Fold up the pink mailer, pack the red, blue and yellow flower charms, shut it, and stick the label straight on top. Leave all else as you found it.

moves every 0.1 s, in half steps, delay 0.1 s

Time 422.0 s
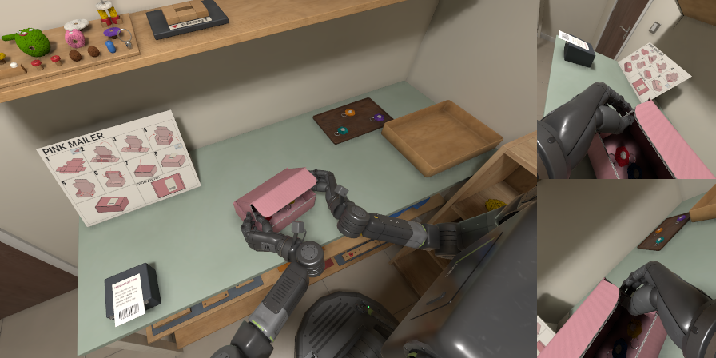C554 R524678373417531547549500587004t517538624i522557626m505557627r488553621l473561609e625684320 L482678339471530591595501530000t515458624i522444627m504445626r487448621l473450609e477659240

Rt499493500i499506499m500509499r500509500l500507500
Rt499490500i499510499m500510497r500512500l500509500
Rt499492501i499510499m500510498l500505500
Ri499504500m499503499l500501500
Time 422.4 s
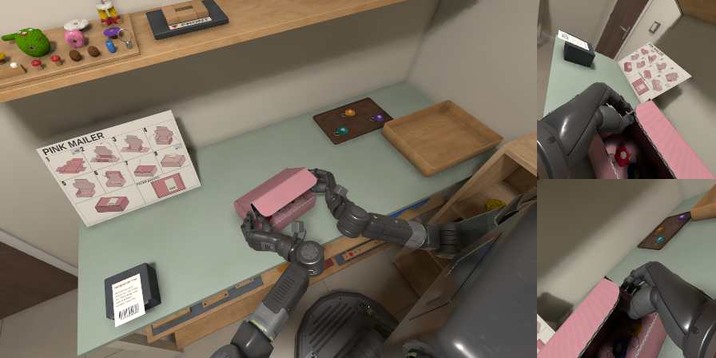C554 R523678373417531546548500587020t516530624i522565625m505566625r488564621l473570609e625684320 L482677339471530591595500530000t516458624i522444627m504445626r487449621l473450609e477659240

Ri500499500
Rm500498500
hold
Rr499500501 Lt505478490i498517493m500506497
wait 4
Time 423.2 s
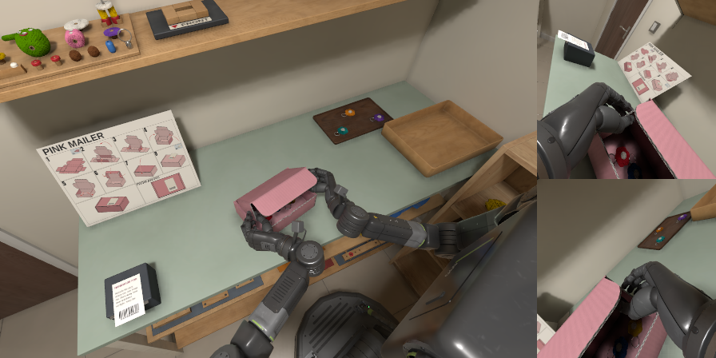C554 R523678373417531546548500587024t515528625i521566625m504566625r487567622l473569609e625684320 L482678339471530591595500530000t517458624i523444627m504445625r487449621l473450609e477660240

R501500501
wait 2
R521498481t500498500i500501500m500501500r500502500l500501500
R543494461500502500500t500493500i500507500m500507500r500507500l500507500
R552490450500502497500t500487500i500513500m500512500r500511500l500512500
R550486456500498494500m500511500r500511500e543500483
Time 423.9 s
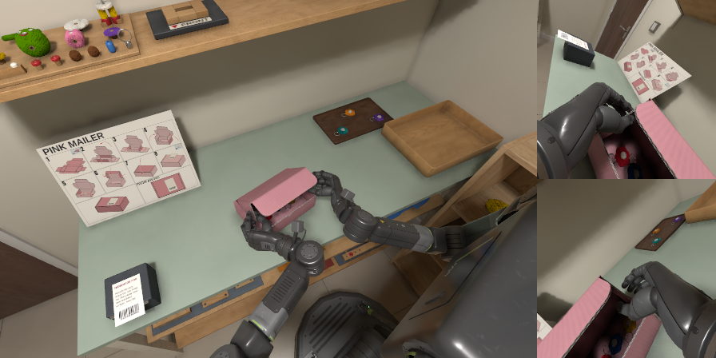C554 R529677368417531547549500587032t515523625i521571625m504571625r487571622l473574609e629685317 L482678339471530591595500530000t517458624i523444627m504445625r487449621l473450609e477660240

R537482469501488484500e543494507
R529478481501480476500e540488527
R521470487502476472500e532484539
R519466488501474470500
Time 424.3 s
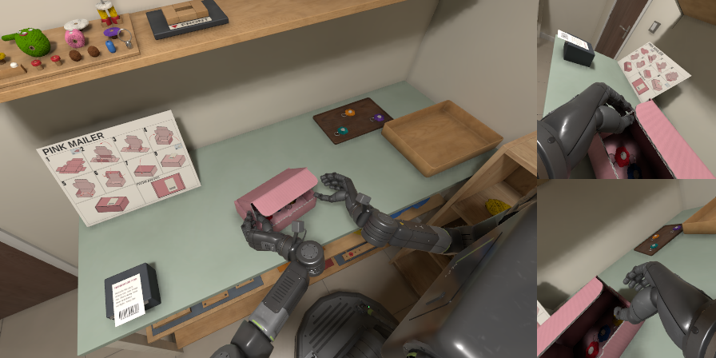C554 R537673362418543538539493592050t515514625i521579625m504579625r487580622l473581609e639683319 L482678339471530591595500530000t517458624i523444627m504445625r487449621l473450609e477660240

R518464490501472470500
R517464491502474472500 Lt505477489
R513462493502474472500
R510462493502474469500
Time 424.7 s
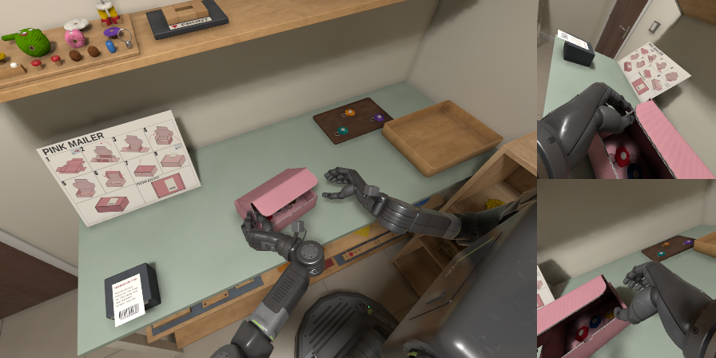C554 R540668359422558525521486597050t515514625i521579625m504579625r487580622l473581609e642680326 L482678339471530591595500530000t517458624i523444627m504445625r487449621l473450609e477660240

R506464497502474469500
R501468499501474470500e481472564
R500470500499474472500e475468564
R496474502498474470500
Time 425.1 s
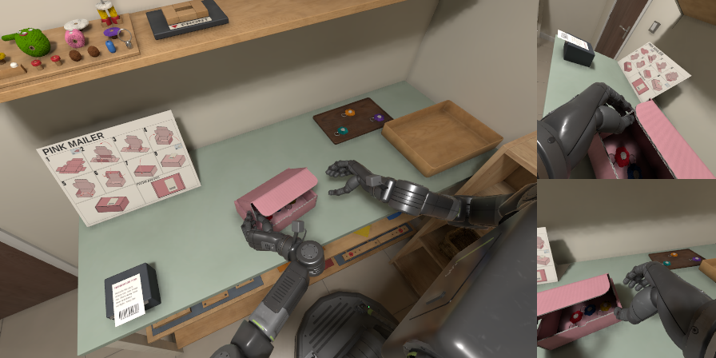C554 R541661358433573513500483599050t515514625i521579625m504579625r487580622l473581609e639675338 L482678339471530591595500530000t517458624i523444627m504445625r487449621l473450609e477660240

R487476502496474469500
R479476502493476469500
R472474501493476469500
R469476501493476469500 Lr500500501
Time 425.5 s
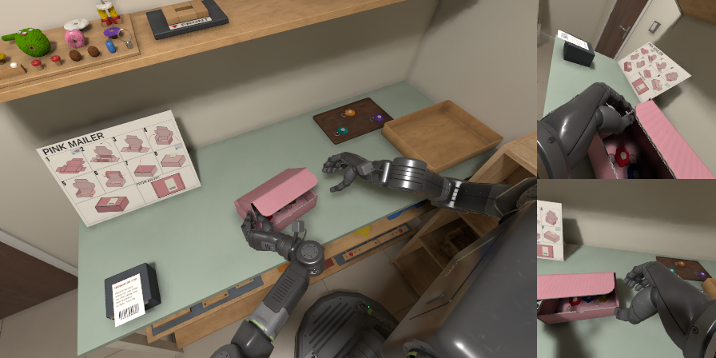C554 R539657358451587498478489597050t515514625i521579625m504579625r487580622l473581609e626668352 L482678339471531591595500530000t517458624i523444627m504445625r487449621l473450609e477660240

R462476500493476469500
R459478500493476469500
R453480497493476469500e423444540 Lr501502499
R450480497493476469500e430432544
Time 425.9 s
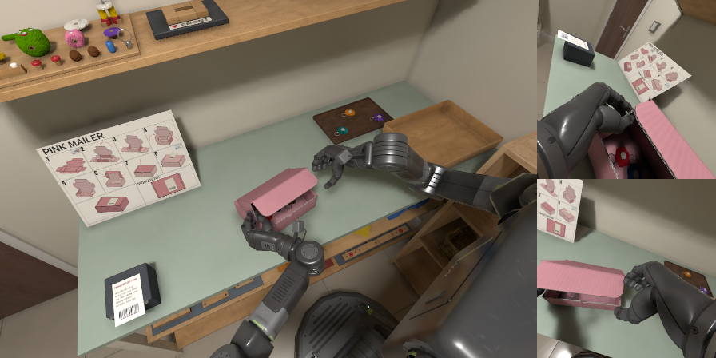C554 R532653358470595489463499593050t515514625i521579625m504579625r487580622l473581609e614662357 L482678339471531591595500530000t517458624i523444627m504445625r487449622l473450609e477660240

R448480500493478469500e432426540
R446484499493478469500e436426530
R445486497493476469500e437426523
R443490496495476470500e438426516
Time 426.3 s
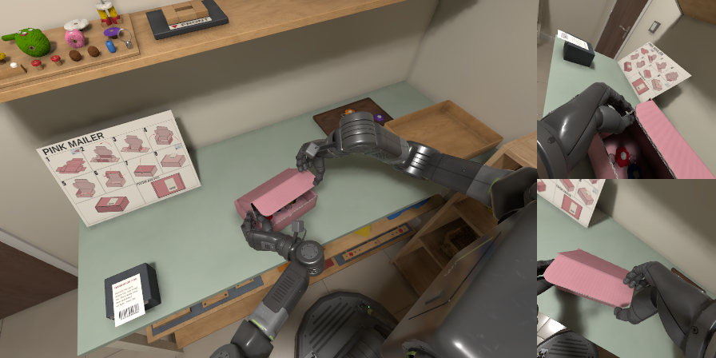C554 R522651357494598481450514585050t515514625i521579625m504579625r487580622l473581609e600648365 L482678339471531591595500530000t517458624i523444627m504445625r488449621l473450609e477660240

R443494496495478473500e441430510
R440500493495480476500e442434503 Lm500505498r500501500
R442520492497488486500e455448498
R445538492e472464498
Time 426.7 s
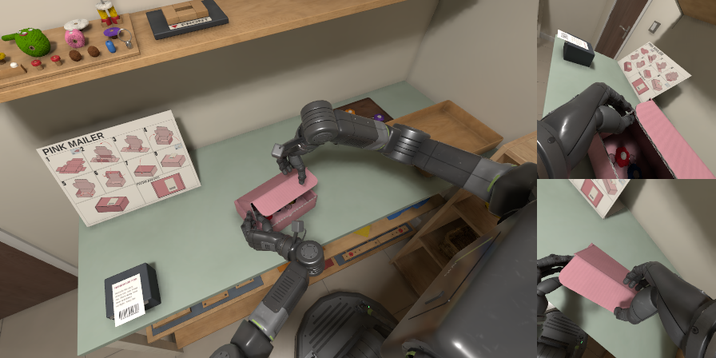C554 R509651356517596478441528576050t515514625i521579625m504579625r487580622l473581609e585631367 L482678339471531591595500530000t517458624i523444627m504445625r488449621l473450609e477660240

R462548494504500504500e493484502
R483546495509502508500e507506501
R501540490513502512500
R508534488515500514500
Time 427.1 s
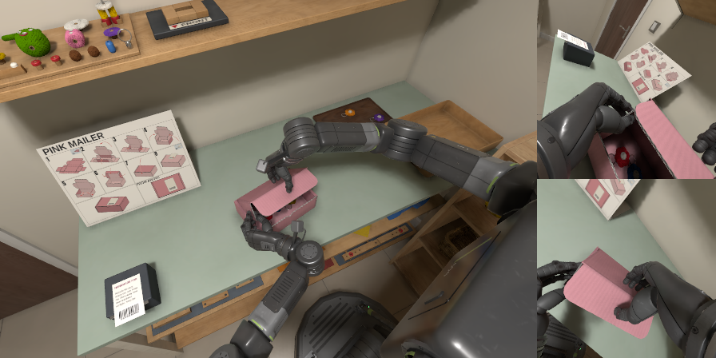C554 R504660356515597482441523577050t515514625i521579625m504579625r487580622l473581609e584629367 L482678339471531591595500530000t517458624i523444627m504445625r488449622l473450609e477660240

R508520491512500511500
hold
hold
Rt499500500i499500501m499499501
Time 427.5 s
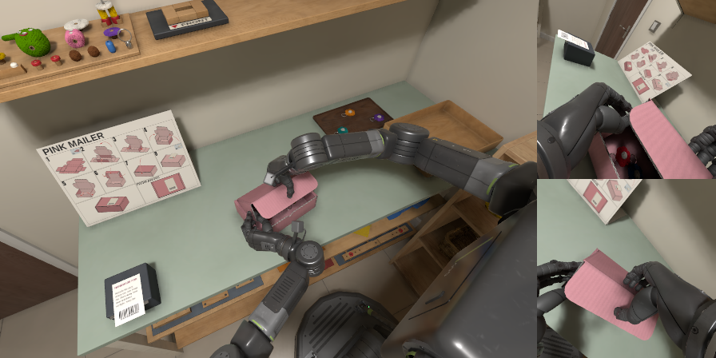C554 R504663355509599488440514579051t515514624i521579625m504580625r487580622l473581609e587632367 L482678339471531591595500530000t517459624i523445627m504445625r488449622l473450609e477660240

hold
Rt499501500 Lt503488495i498509497m500503499
Ri500499500 Lt500499500i500499500m500500501r500501500
Rm500498500 Lt500501500m500499500r500499500l500499500
Lt500501500i500498500m500498500r500498500l500498500
Lt501501499i500498499m500497499r500497500l500497500
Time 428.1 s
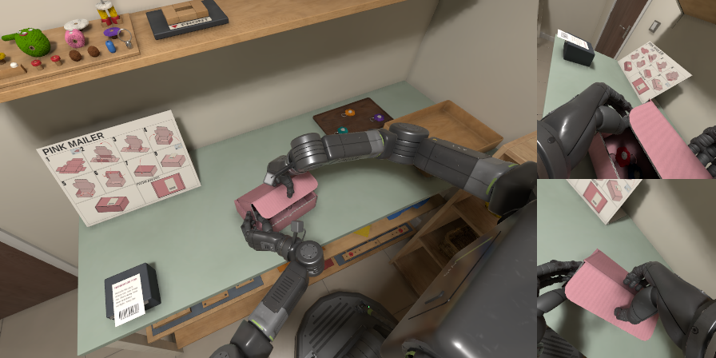C554 R504663355509599489440514579051t515514625i521579626m504580625r487580622l473581609e587632367 L482678339472531591595500530003t516461624i523443627m504444626r488448622l473449609e477659240

Lt501502500i500497500m500497500r500497500l500496500
Lt500509500i500491500m500492500r500489500l500489500
Rm501498500 Lt499511500i499491499m500491500r500487500l500486500
Lt499508500r500491500
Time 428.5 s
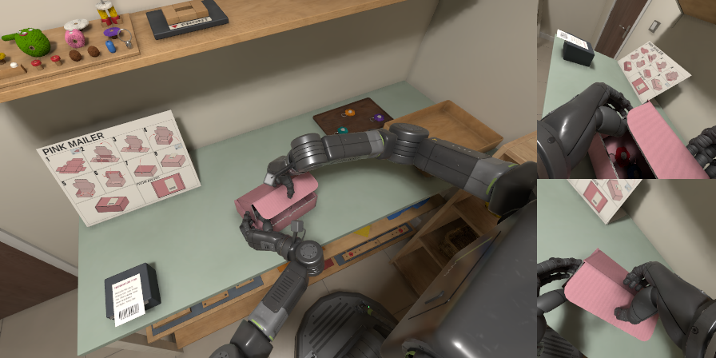C554 R505663355509599488440515579050t515514625i521579626m504580625r487580622l473581609e587633367 L482678340472531591595500530014t516466624i523437627m504438626r488441622l473441609e477659240

Lt499504500i499498499m500497500r500495500l500493500
Rt500501499 Li499500500
Ri501500499
hold
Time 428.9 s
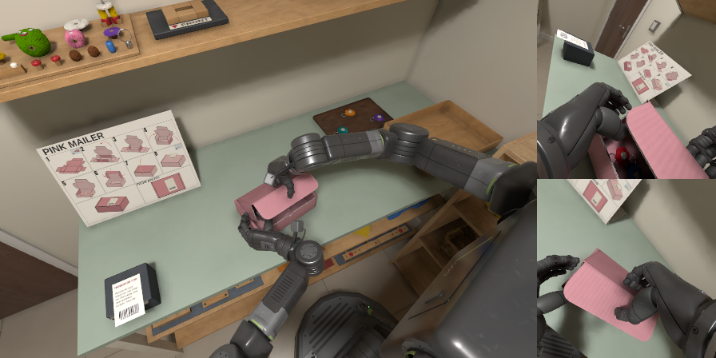C554 R505663355509599488440515579050t515514624i521579626m504579625r487580622l473581609e587633367 L482678340472531591596500530024t515472624i521433625m504433626r487433622l473431609e477659240

Rm500499500
hold
Rt501501501i499500501
hold
L504496496
L509494479500504500500
L517492461500508500500
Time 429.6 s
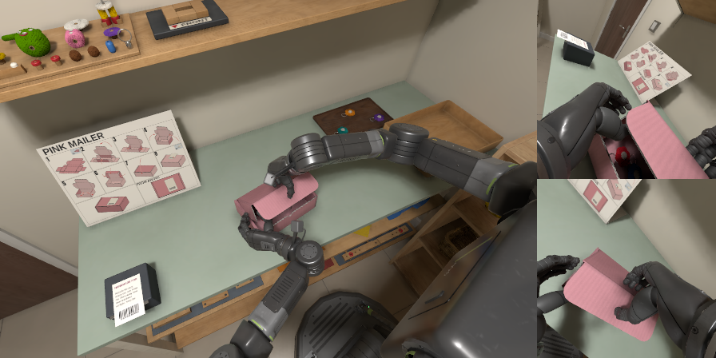C554 R505663355509599488440515579050t515515625i521579626m504579625r487580622l473581609e587633367 L482678339472531591596500529024t515472624i521434625m504433626r487433622l473431609e477659239

Rm499499500 L520492450500508500500
L521492451500508500500
L516494468500506500500
Rt501500500 L508496488
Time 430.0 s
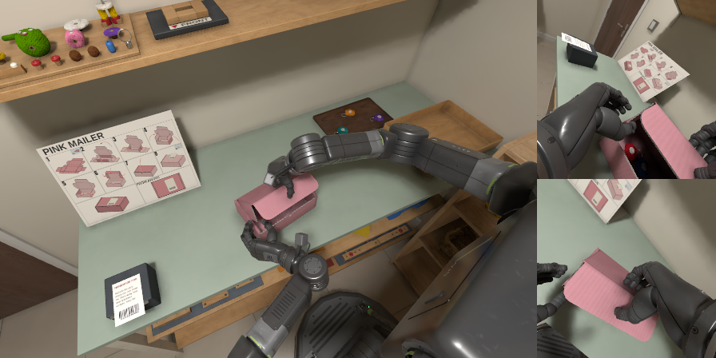C554 R505663354509599488440515579049t515515625i521579626m504579625r487580622l473581609e587633367 L485676331477531592597500525024t515472624i521434625m504433626r487433622l473431609e476659232

hold
Rt500499500
Rm501500500
hold
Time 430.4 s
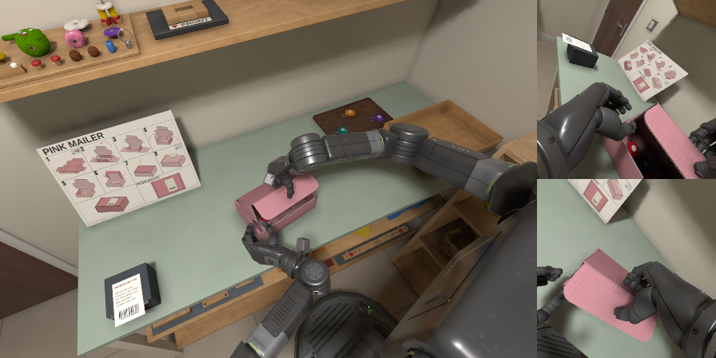C554 R505663355509599488440515579050t515514625i521579626m504579625r487580622l473581609e587633367 L486676329478531592597500523024t515472624i521434625m504433626r487433622l473431609e475658231

L498496496500502500500t500503500i500498500m500498500r500498500l500497500
L483490486494514503500t500508500i500492500m500492500r500492500l500492500
L464484477489526506500t500514500i500487500m500487500r500488500l500487500e452436438
L454482470486534506500t500517500i500484500m500484500r500487500l500484500e447416422
L457482470486536506500t500518500i500483500m500483500r500485500l500485499
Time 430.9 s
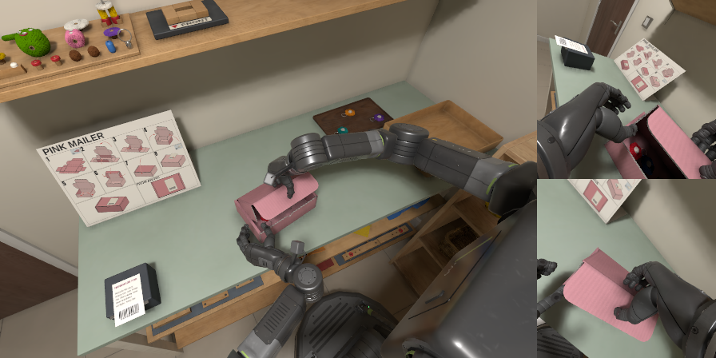C554 R505663355509599488440515579050t515514625i521579626m504579625r487580622l473581609e587633367 L481675327488535593599503512045t515483624i521423626m504423626r487423622l473420609e468648221

Rt499500500 L465486475487536507500t500518500i500482500m500483500r500482500l500486497
L468490481489536506500t500517500i500483500m501483500r500481500l500487495
L470494488489538506500t500515498i500488499m501484499r500485500l500488494
Rt500501499m499500499 L470498491490538507500t500509498i500492498r500491499
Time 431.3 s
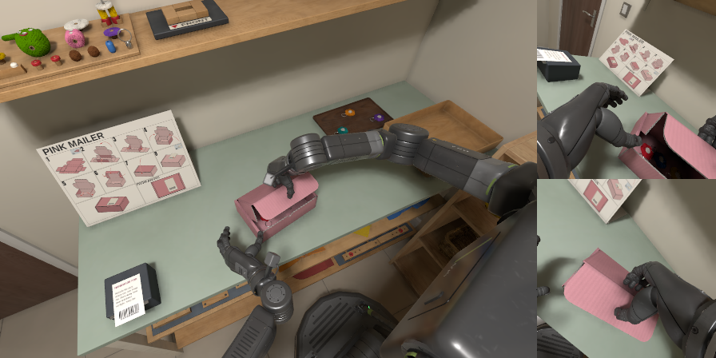C554 R505663354509599488440515579050t515514625i521579626m504579625r487580622l473581609e587633367 L475673322507542590599507489085t515503625i521402626m504404626r487404622l472403606e464637210

L469498495492538506500r500494499
L467498499492538506500
Rm500500501 L466498504492538506500
L466500507492538506500e493468496
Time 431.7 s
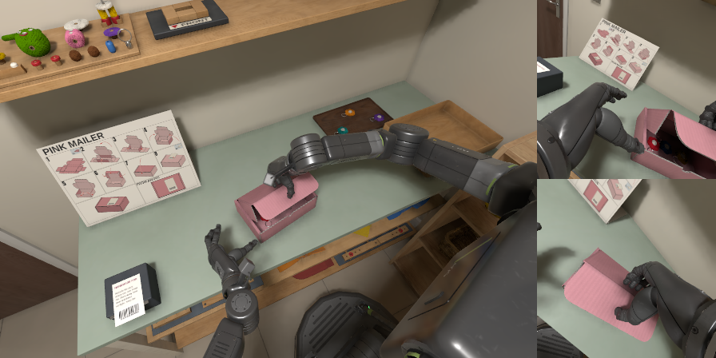C554 R505663354509599488440515579050t515515624i521579626m503579624r487580622l473581609e587633367 L469673321528548583592510463096t515512623i521398625m504393625r487393621l472396602e463627201

Rt500500501 L469500509492536506500e490472510
L469500512492536506500e489480517
L471500516492538506500
L474502519492538506500
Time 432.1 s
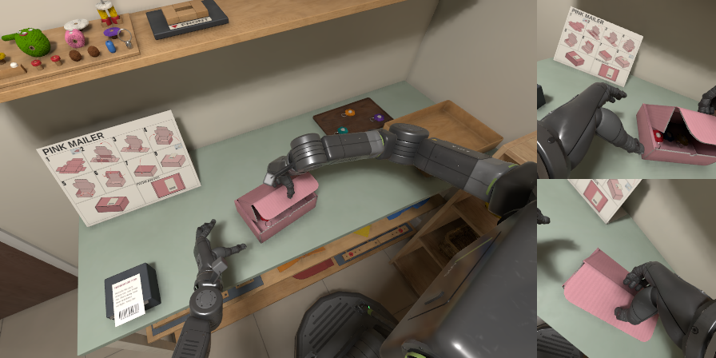C554 R505663354509599488440515579050t515514624i521579626m504579626r487580622l473581609e587633367 L463674323546554570579510440096t515512623i521398625m504393625r487393621l472396602e461622203

L477502522492536506500e494520538
L481504523490536507500e496524543
Rt501500500 L484504526492536512500e494522553
L488506530495536514500
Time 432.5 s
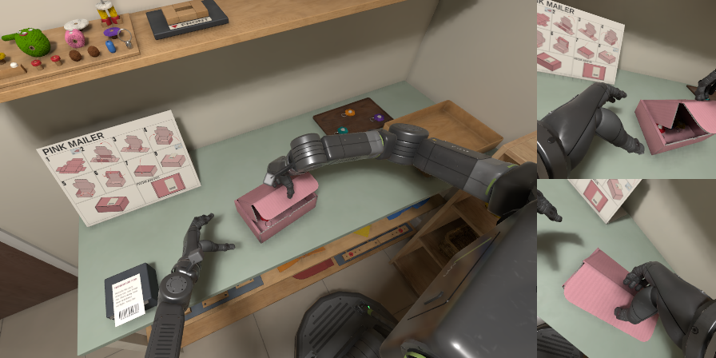C554 R505663354509599488440515579050t515514625i521579626m504579626r487580622l473581609e587633367 L458675326560560553560509421096t515512623i521397625m504393625r487393621l472396602e460625210

L491508536496534516500
L495512540495534514500
L498514545495534517500
L503518549495536517500
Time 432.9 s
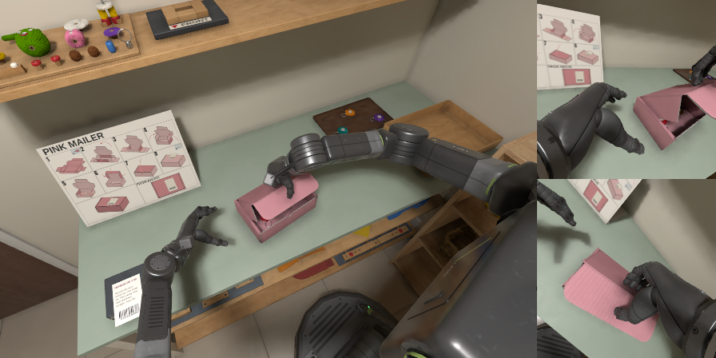C554 R505663354509599488440515579050t515514625i521579626m504579626r487580622l473581609e587633367 L455678332565568535538511408096t515512623i521397625m504393625r487393621l472396602e459628223

L506522552496536516500
L506522558496534516500
Rm501500499 L509524558496532516500
L510522556496530516500
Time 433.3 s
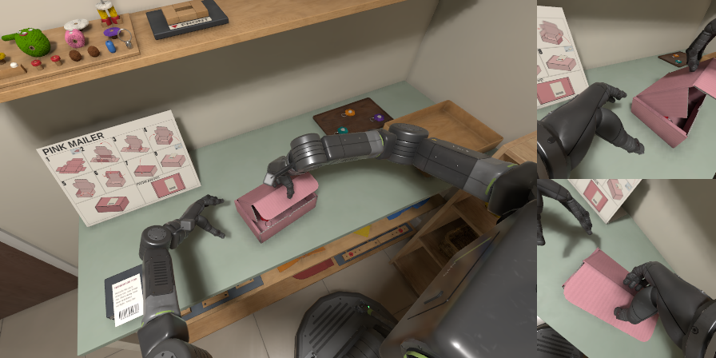C554 R505663355509599488440515579050t515514625i521579626m504579626r487580622l473581609e587633367 L455683342563576516513511401096t515512623i521397625m504393625r487393621l472396602e462631245

L508514538496522510500
L506502517
Rt499500500m499500501 L501498501
L500498497500498503500
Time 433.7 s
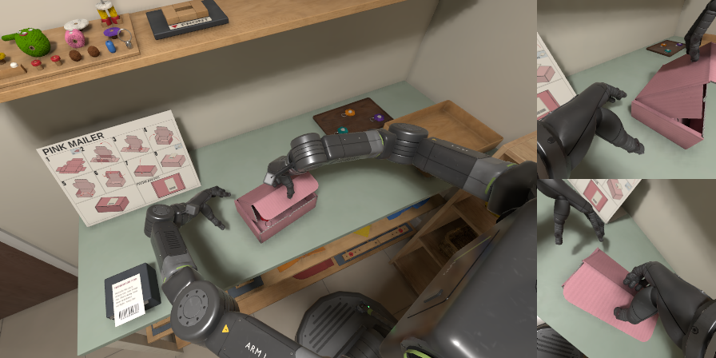C554 R505664355509599488440515579050t516514625i521579626m505579625r487580622l473581609e587633367 L457687351560580504496509400096t515512623i521397625m504393625r487393621l472396602e469631264

hold
hold
hold
hold
hold
